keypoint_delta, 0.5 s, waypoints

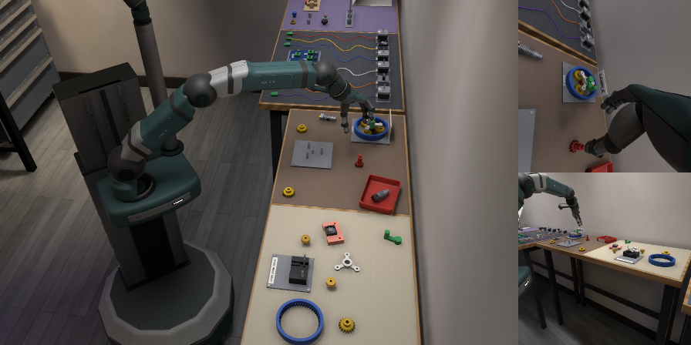R 259 990 1262, 12 96 -27, 85 4 53, 67, tips 15 6 124, 24 87 125, 6 87 125. Base. Camera 1117, -4 68 73, 100 5 0

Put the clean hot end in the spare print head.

R500500500496500497504500502t500500500i500499500m500500500 B358502488
